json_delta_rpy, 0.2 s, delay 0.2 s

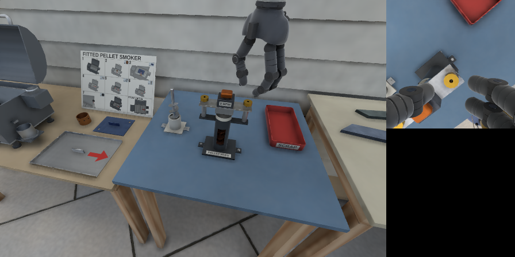R 623 50 276, 0 0 -100, -56 -83 0, 40, tips 0 -32 177, 15 31 178, -15 30 178. Base. Camera 133 29 508, 70 28 -65, 37 -93 0

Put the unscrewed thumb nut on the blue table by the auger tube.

{"arm": {"position": {"x": 0.9, "y": -0.6, "z": -6.4}, "rotation": {"roll": 0.0, "pitch": 0.1, "yaw": -14.5}}}
